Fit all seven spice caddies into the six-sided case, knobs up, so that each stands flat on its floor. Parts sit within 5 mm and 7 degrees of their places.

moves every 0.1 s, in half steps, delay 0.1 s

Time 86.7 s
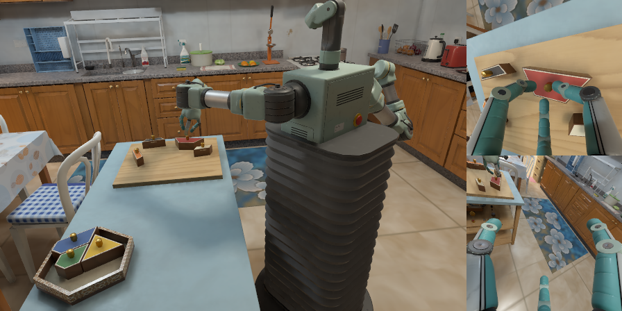C526 R621594628421540547554509583142t500418647i571541647m429541647e684632572 L439638611467592520585519549030t500523646i520488646m480489646e461574529

L497498492
hold
hold
hold
L501506498
L502516496502500501500
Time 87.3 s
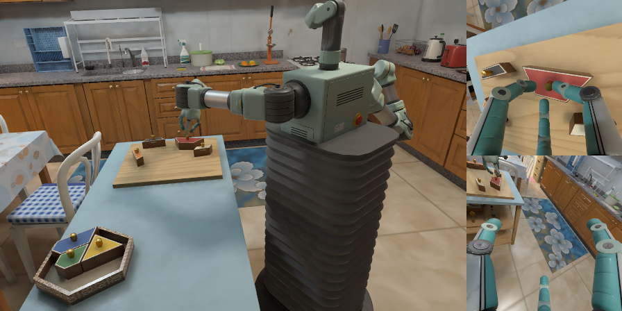C526 R621594628421540547554509583142t500418647i571541647m429541647e684632572 L439639610467592520585519549030t500523646i520488646m480489646e461574528

L502532496
L500540496501500503500t500496500i497502500m503502500
L500542496t500489500i490506500m510506500
L499534497t500489500i490506500m510506500
Lt500498499i497502498m504502498
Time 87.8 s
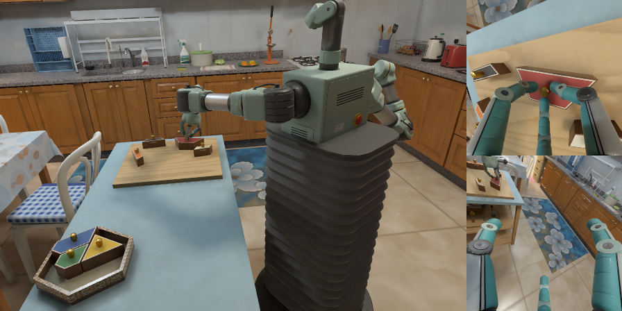C526 R621594628421540547554509583142t500418647i571541647m429541647e684632572 L439646610466592521585520549019t500517647i515491647m485491647e461578528

L500508496t500495496i491505494m507504495
Lt500489494i485509490m513508491
hold
Lt500488494i484509490m513509492
Lt500488494i483510490m514510492
L500492496
L499482497
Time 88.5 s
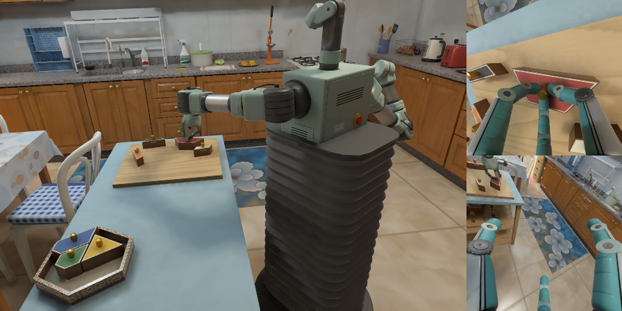C526 R621594628421540547554509583142t500418647i571541647m429541647e684632572 L439647610466592521585520549013t500515645i513492646m489493645e461579528

L499460497
L501438498t500492497i489507494m509506495
L501418498t500491496i489507494m510506494
L502412496t500489495i488508493m512507493
L502422496t500487493i486509491m514508491
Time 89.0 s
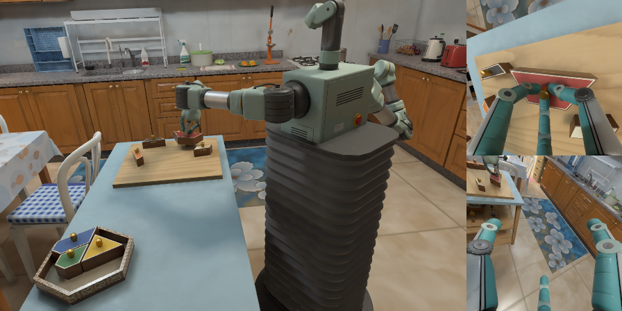C526 R621594628421540547554509583142t500418647i571541647m429541647e684632572 L439638610466592521585520549013t500516646i513493645m488493645e461574528

L500442496t500486493i485510491m515509491
L499464497
L499480497t500487493
L501488498
hold
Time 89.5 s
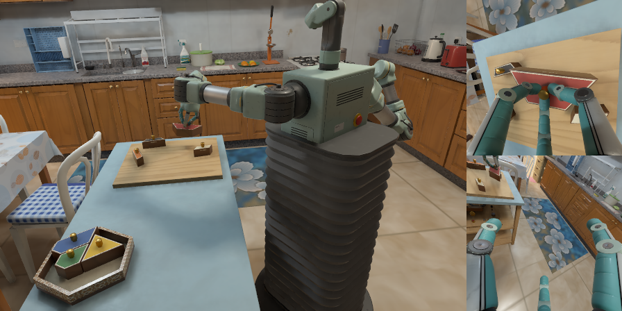C526 R621594628421540547554509583142t500418647i571541647m429541647e684632572 L439629610466592521585520550013t500515646i513493645m488493645e460567527

hold
hold
L498488486
L496480470500498500500
L492476441499496497500
L490476412498494495500
